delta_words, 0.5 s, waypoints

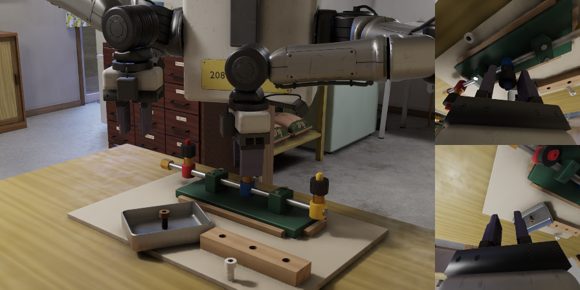R -146 261 965, 0 100 0, 99 0 -13, 26. L 53 323 937, 0 100 0, 17 0 -98, 42. Base. Camera 417, 0 29 96, 100 0 0

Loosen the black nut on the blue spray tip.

L right 0 close 42 B500500500
